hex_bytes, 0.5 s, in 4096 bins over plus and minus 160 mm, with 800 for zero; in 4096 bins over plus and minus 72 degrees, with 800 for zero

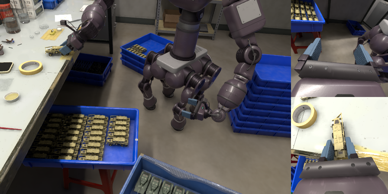R -391 561 996, -80 57 -19, -23 0 97, 35. L 290 808 864, -88 14 46, 45 -8 89, 94. Camera 1369, 4 65 76, 100 -7 0

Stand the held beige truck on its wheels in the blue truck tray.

8517E97A38107FE7F9AC38427CE8287FB7D2829416
